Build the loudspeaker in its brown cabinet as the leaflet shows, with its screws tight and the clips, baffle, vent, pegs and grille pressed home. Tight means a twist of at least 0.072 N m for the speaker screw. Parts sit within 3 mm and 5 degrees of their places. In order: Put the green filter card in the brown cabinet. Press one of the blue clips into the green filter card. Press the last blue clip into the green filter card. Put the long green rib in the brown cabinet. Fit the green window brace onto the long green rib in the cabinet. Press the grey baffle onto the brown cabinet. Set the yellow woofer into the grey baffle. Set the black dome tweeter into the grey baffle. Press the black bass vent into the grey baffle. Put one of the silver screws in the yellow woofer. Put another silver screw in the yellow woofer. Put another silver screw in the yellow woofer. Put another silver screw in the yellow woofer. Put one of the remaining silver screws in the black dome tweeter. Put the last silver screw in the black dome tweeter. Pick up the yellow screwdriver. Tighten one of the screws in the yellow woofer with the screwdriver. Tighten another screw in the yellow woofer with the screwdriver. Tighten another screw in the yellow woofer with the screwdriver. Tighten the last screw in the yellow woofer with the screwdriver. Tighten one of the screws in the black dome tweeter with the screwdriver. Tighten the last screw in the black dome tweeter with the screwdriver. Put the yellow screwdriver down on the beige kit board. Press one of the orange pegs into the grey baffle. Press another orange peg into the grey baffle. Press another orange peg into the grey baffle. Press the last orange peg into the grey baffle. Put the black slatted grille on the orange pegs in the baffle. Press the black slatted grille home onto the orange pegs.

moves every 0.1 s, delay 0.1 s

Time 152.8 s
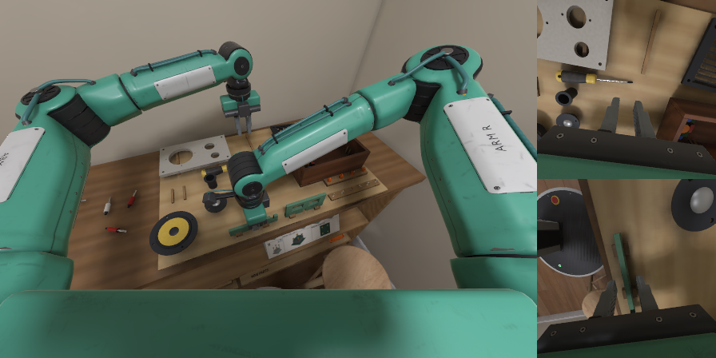C551 R489624311500600501464499593032e572535335 L477595382501600500593499537023e401548329 E500550

hold
hold
hold
R500499499500500500468
hold
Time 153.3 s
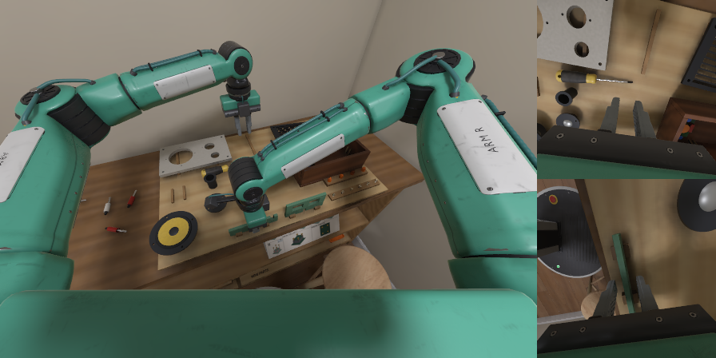C551 R489626311500600501464499593032e571536335 L477595382501600500593499537023e401548329 E500550

hold
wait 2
R501499499
R501497499
R501490500
R501480500
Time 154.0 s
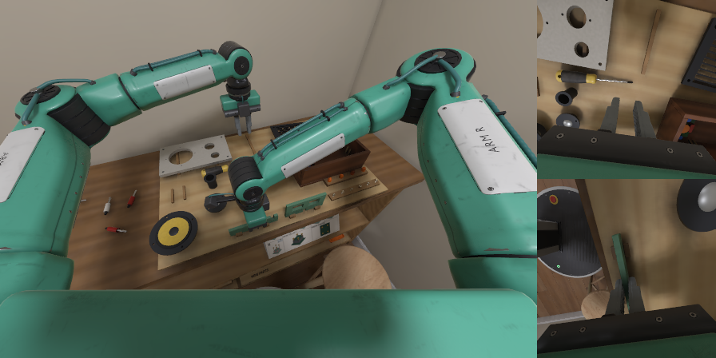C551 R489625311500600501464499593008e571536335 L477595382501600500593499537023e402548329 E500550

R501467500500501500500
R502457501500503500500
R506457504500506500500e515476491
R509465507500510500500e517479491
R513479511500514500500e518488493
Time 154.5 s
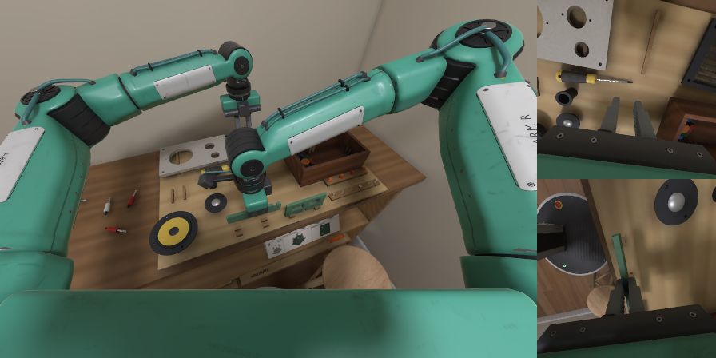C551 R491608313500600501470499595008e576526332 L477595382501600500593499537023e402548329 E500550

R515492514500518500500e519496495
R517498514500519500500e520500496
R516498514500519500500e518501496
R516498514500520500500e518499495
R516499515500520500500e517497494
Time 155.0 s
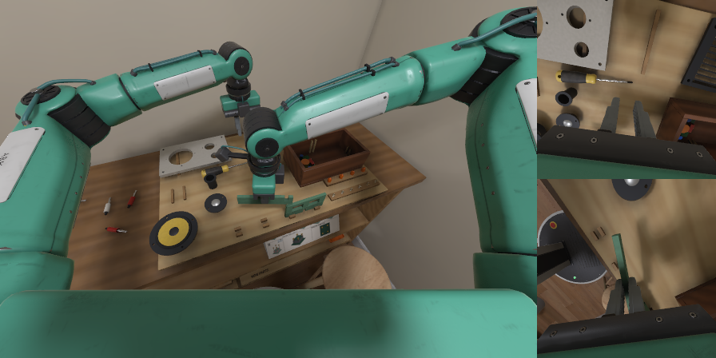C551 R498604320500600501499499600008e586523329 L477595382501600500593499537023e401548329 E500550

R517498515500519500500e517499494
R516498515500519500500
R516498515500520500500
R516498515501520500500
R516498514501519500500
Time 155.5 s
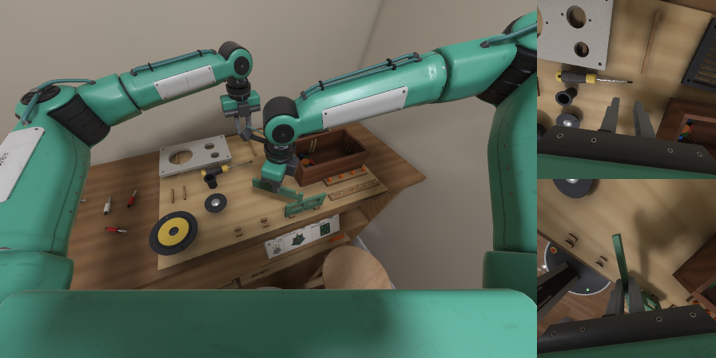C551 R506603328500600500534500594008e595522326 L477595382501600500593499537023e401548329 E500550

R516498514500519500500
R516498514500519500500e512498494
R516498515500519499500
R516497515500519500500
R516498514500520500500
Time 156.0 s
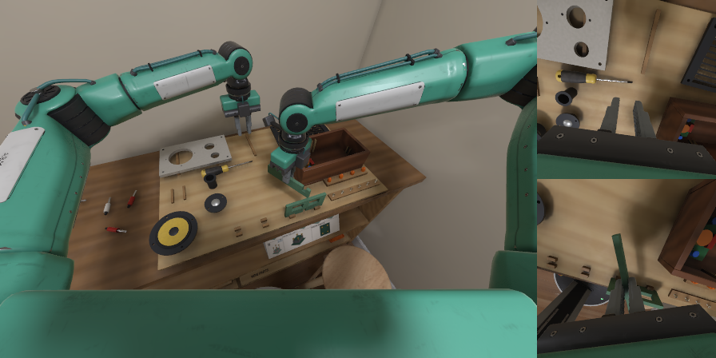C551 R514603336500600501564499576008e602521323 L477595382501600500593499537023e401548329 E500550

R516498514500519500500
R516498515500519500500
R516498515500519500500e509499495
R516498515500520500500e508498495
R516498514501520500500
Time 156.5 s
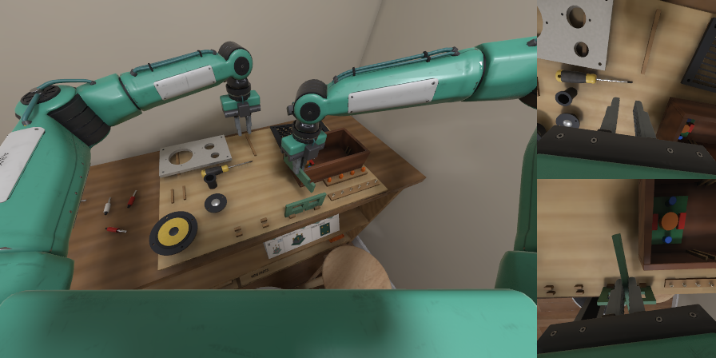C551 R523602344500600500587500549008e608521320 L477595382501600500593499537023e401548329 E500550

R516498514501519500500
R516497514500519500500
R516497515500519500500
R516498515500519500500
R516498514500519499500e504499497
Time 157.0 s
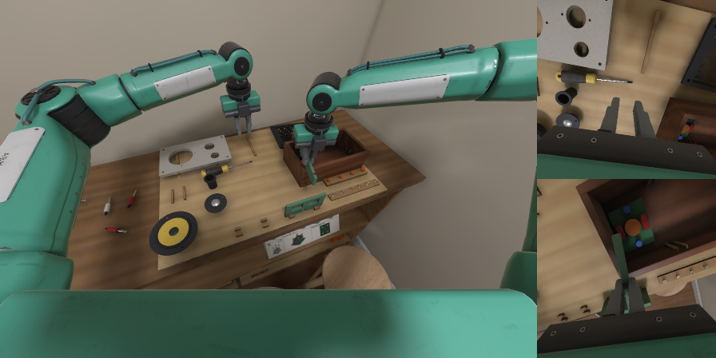C551 R532602353500600500599500512008e613521317 L477595382501600500593499537023e401548329 E500550

R516498514500520499500e503498497
R515498514501520500500e503499497
R515498515501519500500e504501498
R516498515500519500500e503501498
R516498515500519500500
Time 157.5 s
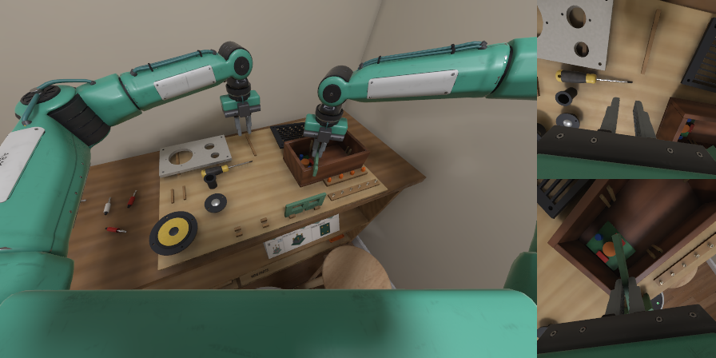C551 R540601362500600501597500477008e616520315 L477595382501600500593499537023e401548329 E500550

R516498514500519500500
R515497514500519500500
R515498514500520500500
R516498515501520500500
R516498515501519500500e500499500
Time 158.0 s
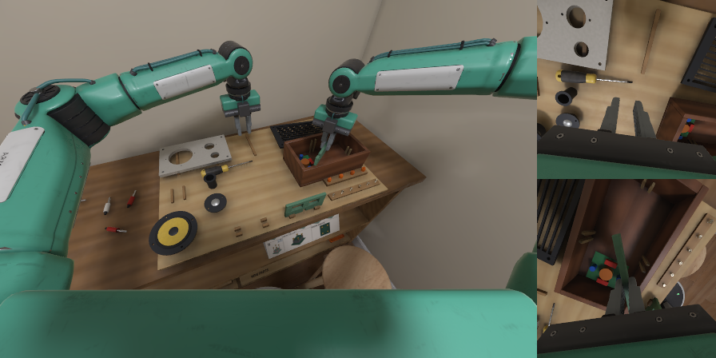C551 R547600369500600500585500447008e618521313 L477594382501600500593499537023e401548329 E500550

R516497514500519500500
R515497514500519500500
R516498515500519500500
R516498515500519500500
R515498514500519500500
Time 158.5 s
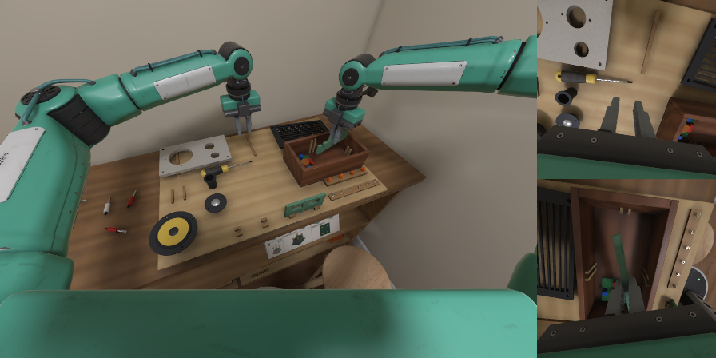C551 R557600378500600500559500419008e619521313 L477595382501600500593499537023e401548329 E500550

R514498513501518499500e496499503
R511501509501514499500e495499503
R506502506501509500500
R502502502500504500500
hold
